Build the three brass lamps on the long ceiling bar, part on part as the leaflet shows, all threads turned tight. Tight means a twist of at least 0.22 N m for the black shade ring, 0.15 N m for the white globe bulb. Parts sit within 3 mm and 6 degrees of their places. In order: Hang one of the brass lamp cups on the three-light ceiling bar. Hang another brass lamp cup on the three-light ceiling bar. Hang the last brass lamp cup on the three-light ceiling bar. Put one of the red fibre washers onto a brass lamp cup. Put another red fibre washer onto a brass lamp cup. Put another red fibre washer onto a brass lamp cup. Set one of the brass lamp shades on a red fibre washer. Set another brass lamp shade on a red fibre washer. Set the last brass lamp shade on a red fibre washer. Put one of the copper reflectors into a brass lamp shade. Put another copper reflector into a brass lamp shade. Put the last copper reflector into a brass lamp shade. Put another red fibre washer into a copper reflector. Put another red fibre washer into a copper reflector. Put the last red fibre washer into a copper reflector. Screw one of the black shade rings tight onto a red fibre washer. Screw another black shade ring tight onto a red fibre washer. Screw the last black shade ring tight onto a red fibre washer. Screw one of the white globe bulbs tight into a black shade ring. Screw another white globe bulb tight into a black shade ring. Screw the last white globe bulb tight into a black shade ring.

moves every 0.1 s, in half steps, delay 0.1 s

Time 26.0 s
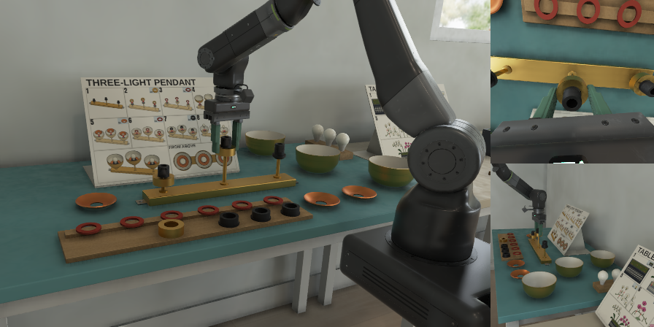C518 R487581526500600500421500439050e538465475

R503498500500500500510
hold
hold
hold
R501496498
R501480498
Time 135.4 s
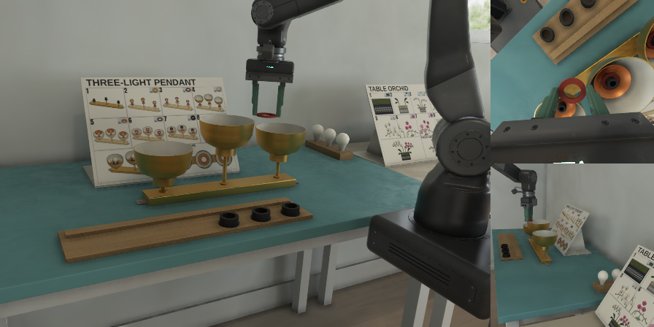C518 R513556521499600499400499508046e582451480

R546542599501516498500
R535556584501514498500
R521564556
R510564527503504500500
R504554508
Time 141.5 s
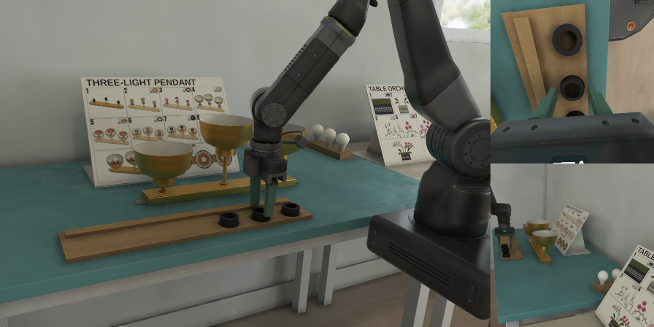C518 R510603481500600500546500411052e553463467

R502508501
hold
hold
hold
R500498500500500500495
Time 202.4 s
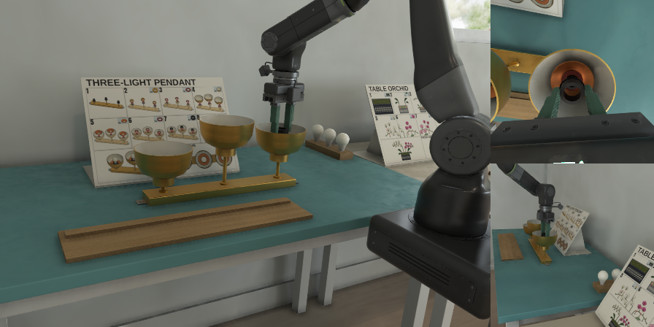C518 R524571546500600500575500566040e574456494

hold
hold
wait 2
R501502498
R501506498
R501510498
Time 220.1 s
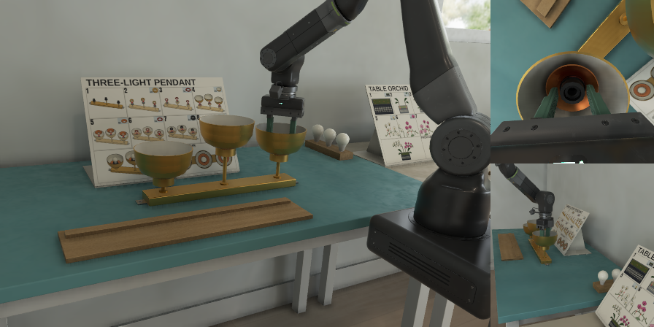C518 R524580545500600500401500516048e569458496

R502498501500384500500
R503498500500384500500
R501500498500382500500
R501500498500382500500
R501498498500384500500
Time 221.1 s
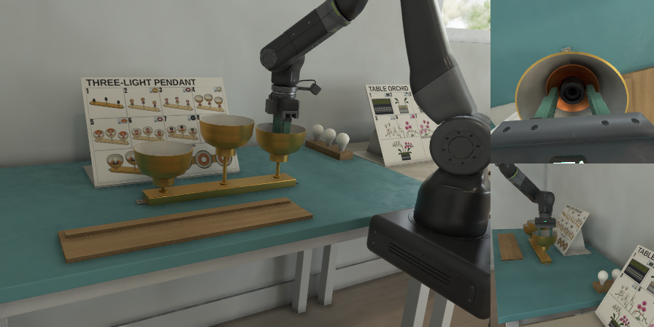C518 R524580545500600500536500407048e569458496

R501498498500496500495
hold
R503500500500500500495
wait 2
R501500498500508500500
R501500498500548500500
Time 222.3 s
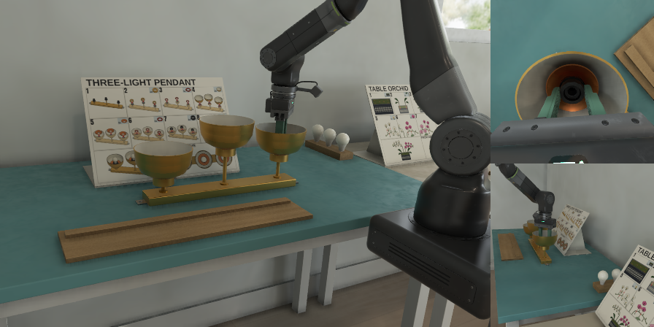C518 R524580545500600500466500406040e569458496

R501500498500618500500
R501500498500616500500
R501500498500616500500
R503500500500618500500
R503500500500618500500
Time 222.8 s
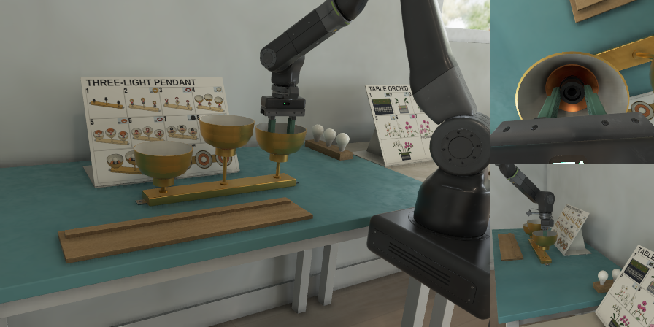C518 R524581545500600500401500485040e569458496

R503500500500616500500
R503500500500616500500
R503500500500614500500
R501500498500594500500
R501498498500570500500
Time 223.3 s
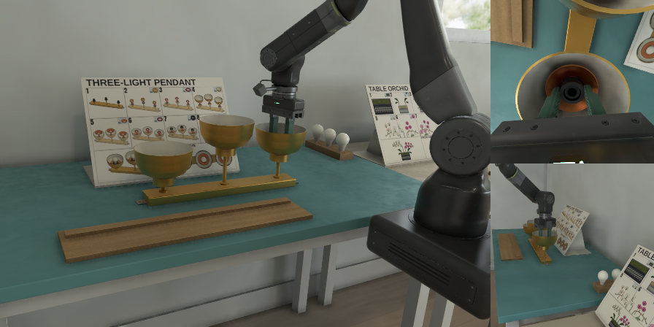C518 R524581545500600500439500579040e569458496

R501498498500548500500
R503498500500534500500
R503498500500524500500
R503498500500518500500
hold
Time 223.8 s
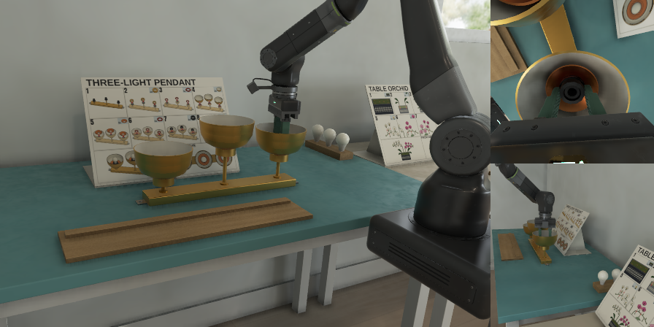C518 R524581545500600500476500597040e569458496

hold
R500498500500504500510
R500498500500504500508
hold
hold
hold
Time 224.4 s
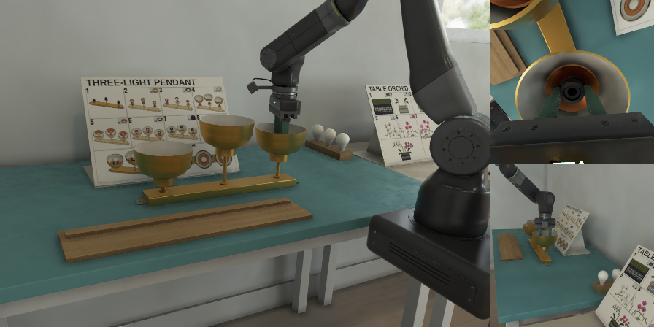C518 R524581545500600500479500598040e569458496

hold
R501496498
R501480498
R503460500
R504440501500498500500
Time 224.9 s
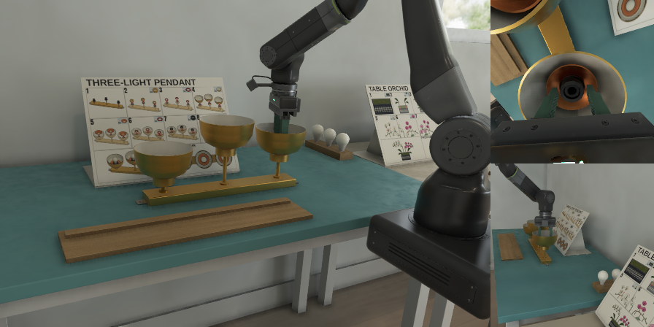C518 R524578546500600500481500598048e570458496

R508430503500494500507
R517436518500482500500
R531452536500470500500
R546474555500454500500
R557492568500440500500
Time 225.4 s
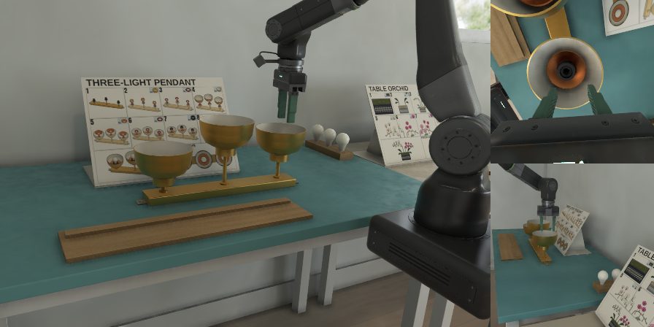C518 R528563551500600500465500594055e579454492

R562504574500434500500
R562508574500432500500
R562512574500432500500
R562518574500432500500
R562522574501432498500
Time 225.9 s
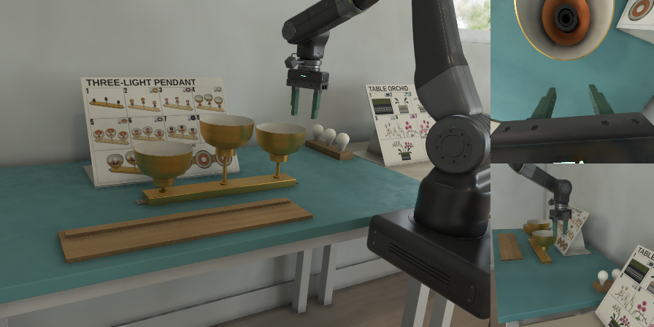C518 R544565571500600499418500557055e581456502

R562522574503432500500
R562522574502432501500
R562522574500432500500
R560522573501432498500
R560520573503432500500
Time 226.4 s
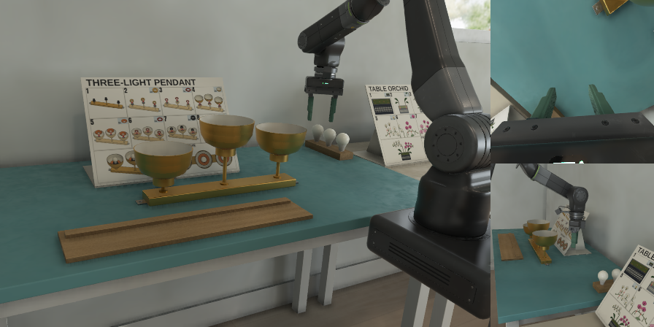C518 R558571590499600499400499504055e583461517

R562520574502432501500
R562522574500432500500
R560522573501434498500
R560522573503434500500
R558520569503436500500
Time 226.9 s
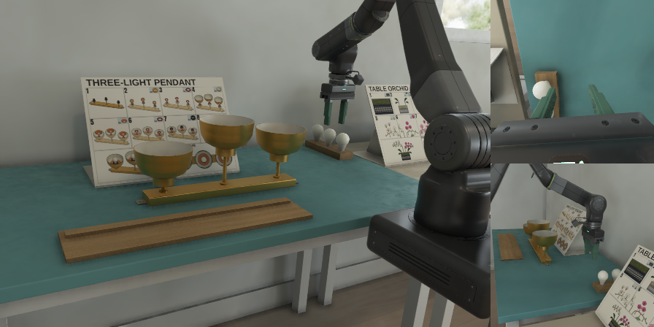C518 R575577612500600499420499440055e586470532

R553518562501442498500
R540514547500454500500
R527510530500468500500
R514502515
R502498504503496500500
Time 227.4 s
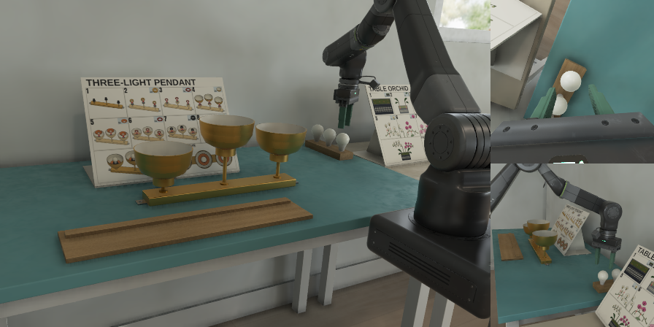C518 R586582625500600499450499413055e591479544

hold
R500498497500500500500
R500498497
hold
hold
hold
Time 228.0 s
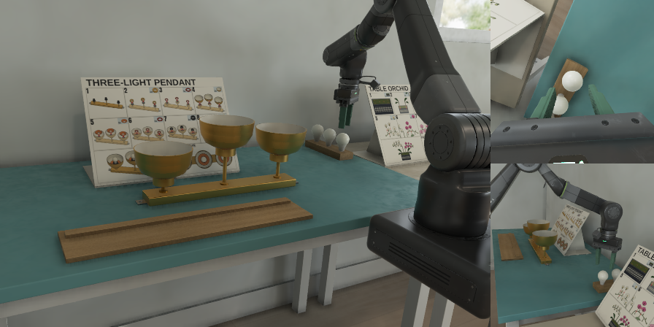C518 R586582626500600500452500412055e591479544

hold
R498498496
hold
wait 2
R498514499
R500532500
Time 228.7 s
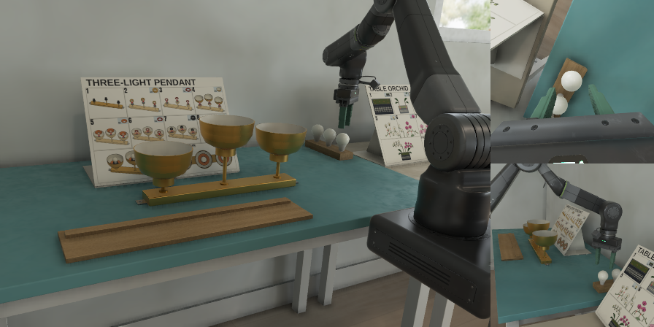C518 R586582626500600500452500412055e591479544

R500550500
R501554498
R500544497
R500530497500500500497
R500514497500500500497
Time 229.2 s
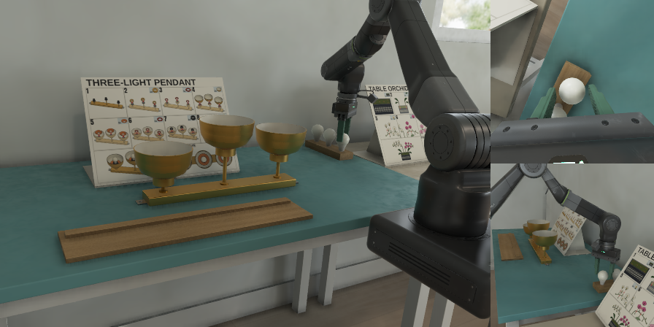C518 R586594626500600500452499412055e590484548

hold
hold
R501498498501500498497
hold
R498498499500500500497
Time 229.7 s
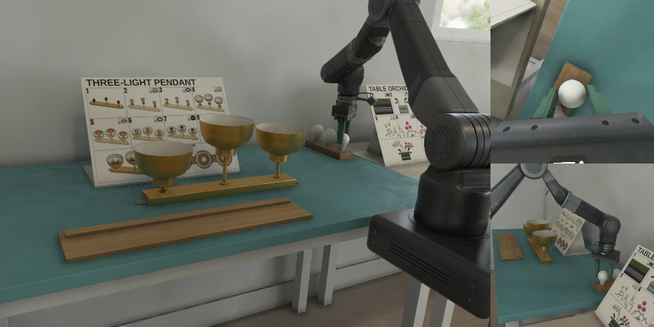C518 R586595626500600500452500412049e589485549

hold
R500498497500500500497
hold
R500498497502500501497
hold
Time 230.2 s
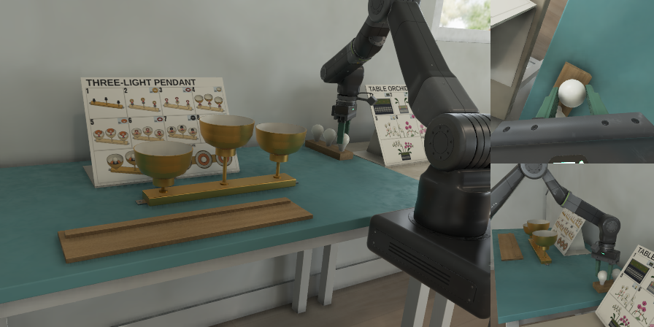C518 R586595626500600500452500412044e589485549

R501494498500500500497
R501482498500500500497
R498466499500500500497
R496454495500496500497
R493450490500492500497
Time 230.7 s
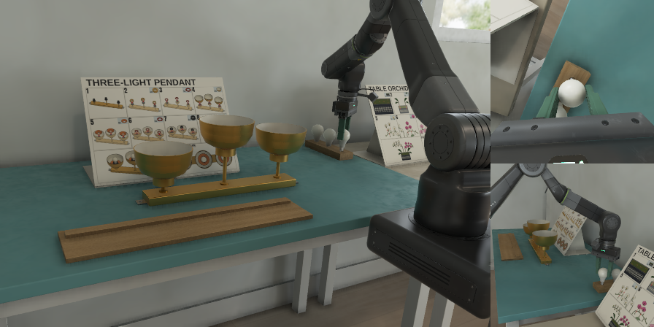C518 R586592626500600500452500412043e590483548

R481448476500476500497
R467446458500460500497
R454452441500444500497
R449458432500434500497
R444462431500430500497
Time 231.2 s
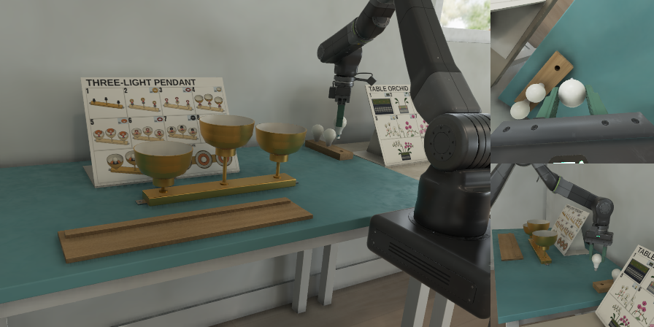C518 R580579618500600500478500402043e588474538

R443462430500428500497
R444464428500428500497
R444464428500430500497
R444462428500430500497
R444462428500428500497
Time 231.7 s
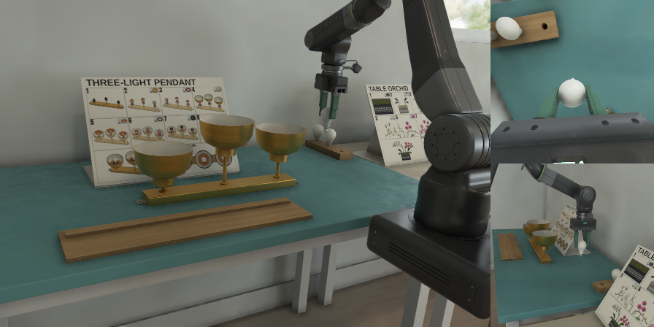C518 R565569599500600500542500409043e585463521

R444462428499428502497
R444464428497430500497
R446464429500430500497
R446464429500428500500
R446462429500428500497
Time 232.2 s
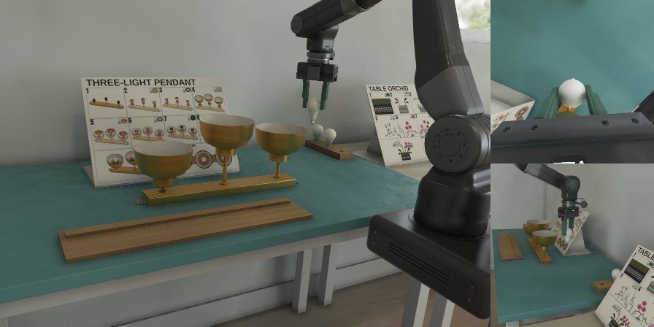C518 R549559578500600500592500460043e584456506

R443464430499430502497
R444470428499430502500
R444478428500428500500
R444486428500426500500
R446496429499428502497
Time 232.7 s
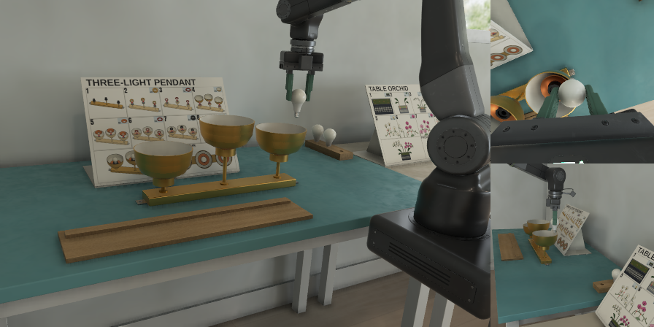C518 R534551559500600501597500526043e584452493

R452510437499438502497
R461524448500450500500
R477542468500468500500
R489556484499484502500
R498552496
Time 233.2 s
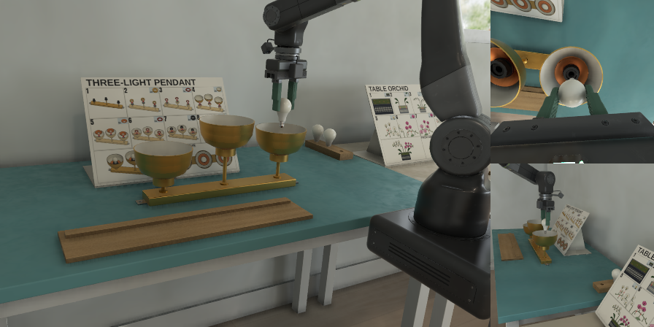C518 R524558545500600500575500566043e581452488

R501540498
R503520500500500500500
R501508498
hold
hold
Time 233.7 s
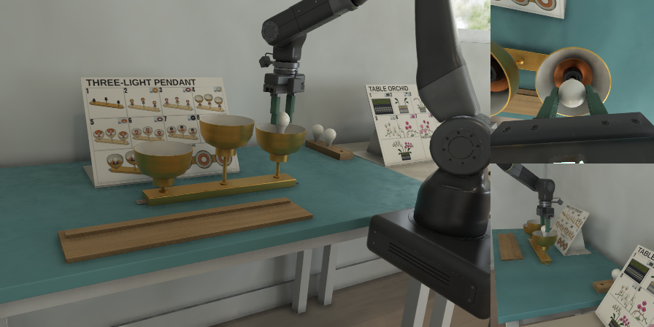C518 R524565545500600500574500567043e577454491

hold
hold
R504498501
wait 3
R503502500
R503508500
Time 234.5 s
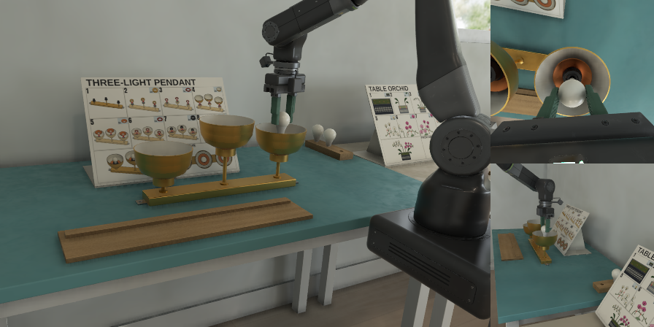C518 R524565545500600500574500567043e577454491

R503512500
R501514498
R501516498
R501514498500508500500
R501508498500550500500
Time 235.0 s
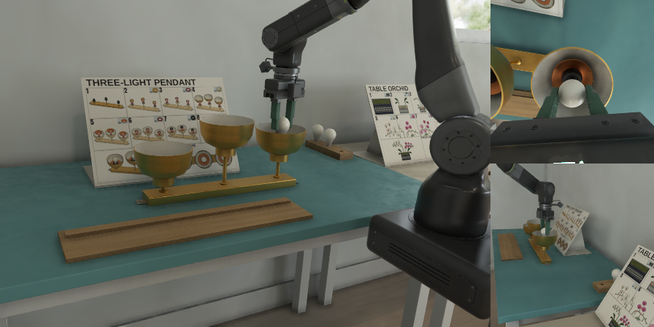C518 R524569545500600500574500567043e576455492

R501502498500594500500
R500500500500616500500
R500500500500620500500
R502500501500620500500
R502500501500620500500
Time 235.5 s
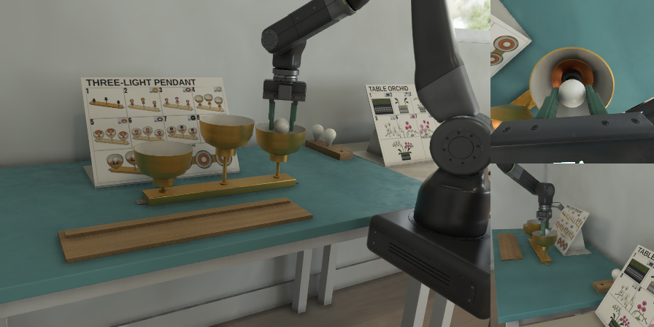C518 R524570545500600500599500483043e575455492

R502500501500620500500
R502500501500622500500
R502500501500622500497
R502500501500620500497
R502500501500620500500
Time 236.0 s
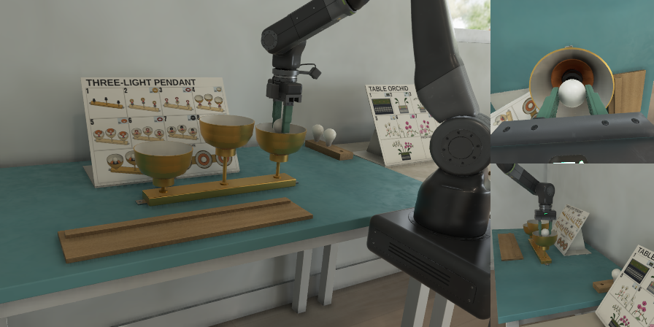C518 R524570545500600500529500404043e575455493

R502500501500620500500
R504500501500622500500
R504500501500622500500
R504500501500620500500
R503500500500620500500
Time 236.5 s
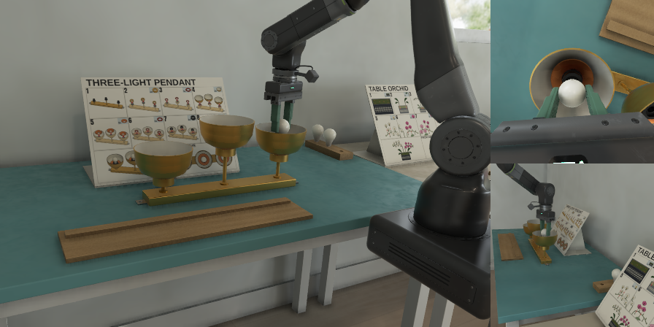C518 R524570546500600500435500424043e575455493

R503500500500620500500
R503500500500622500500
R503500500500622500497
R503500500500620500497
R503500500500620500497
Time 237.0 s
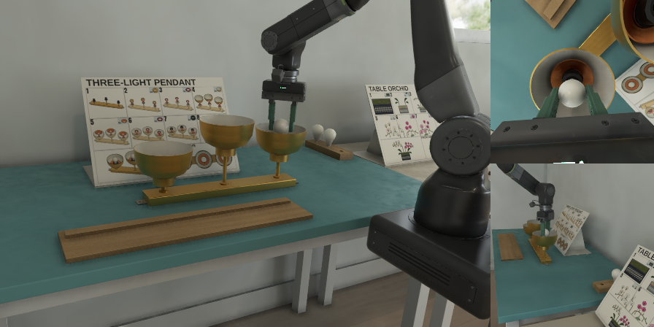C518 R524570546500600500406500534043e575455493

R503500500500622500500
R503500500500622500500
R503500500500620500500
R501500498500620500500
R501500498500612500500
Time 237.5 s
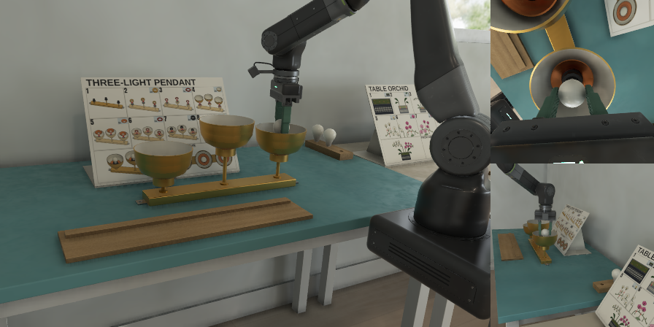C518 R524570546500600500478500597043e575455493

R501500498502572501500
R503500500502528501500
hold
R502500501500500500500
hold
R503500500500500500510
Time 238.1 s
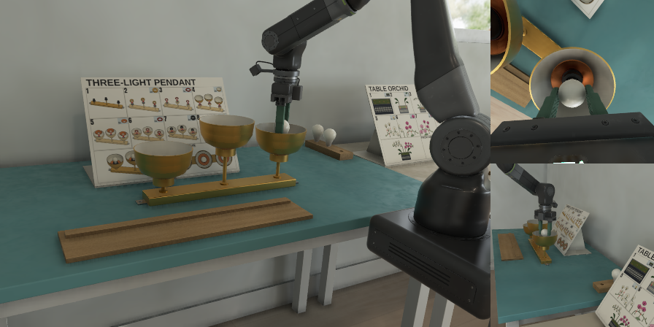C518 R524570545500600500531500595043e575455493

R503500500500500500508
hold
hold
R500498500500492500500
R500498500500450500500
R500498500500404500500
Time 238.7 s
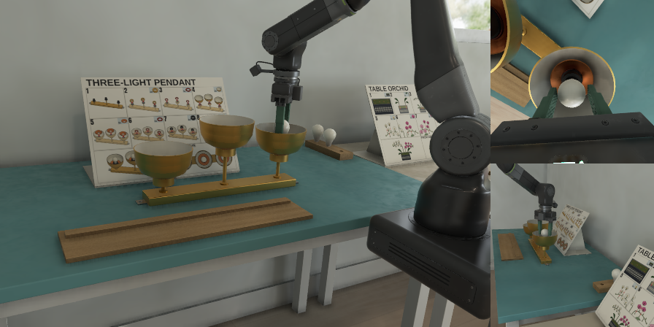C518 R524571545500600500530500596051e575455493

R503500500500384500500
R503500500500380500500
R502498501500378500500
R500498500500378500500
R500498500500378500500
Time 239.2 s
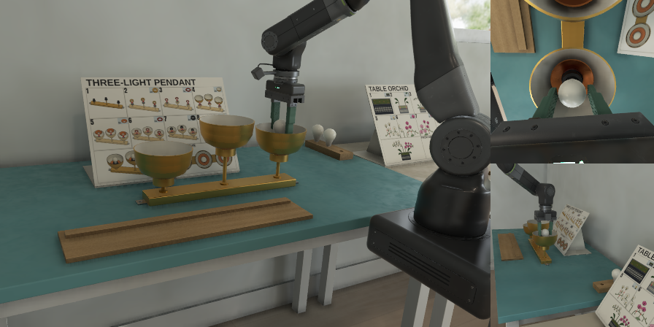C518 R524571546500600500436500577051e575455493

R501500498499378502500
R500500500499378502500
R500498500500380500500
R501498498500380500500
R501498498500378500500
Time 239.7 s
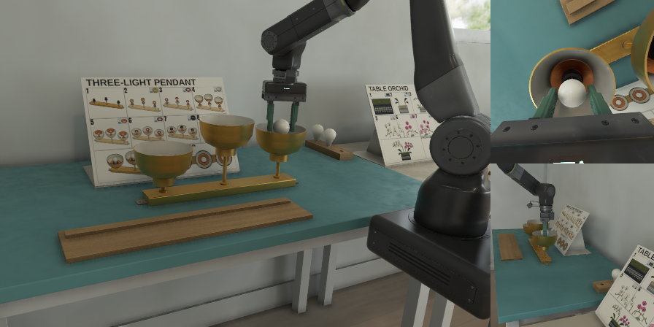C518 R524571546500600500401500487051e574455493

R501498498500378500500
R501498498500378500500
R501500498500378500500
R501500498502378501500
R501500498502378501500
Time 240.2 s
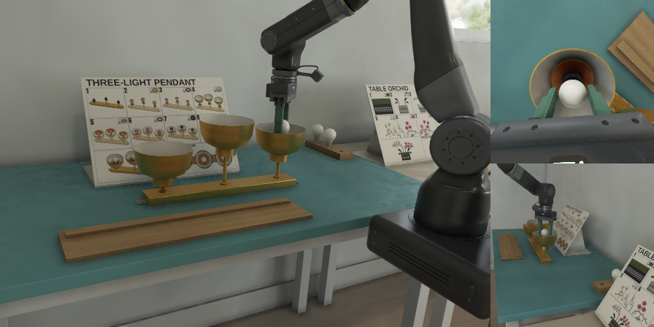C518 R524570546500600500468500405051e574455493

R502498497500380500500
R502498497500380500500
R501498498500378500500
R503498500500378500500
R503500500500386500497
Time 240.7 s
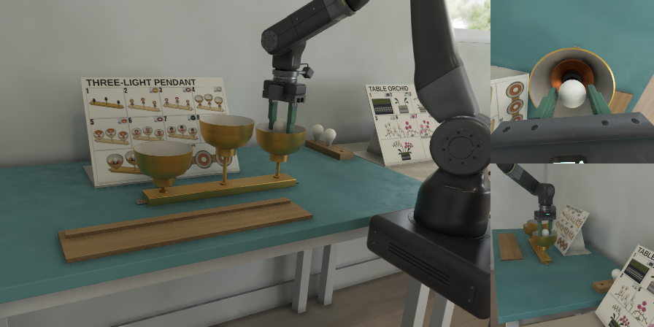C518 R524571545500600500579500438051e575455493

R503500500500428500497
R501498498500474500497
R501498498500496500497
R501498498502500501497
R503500500502500501497
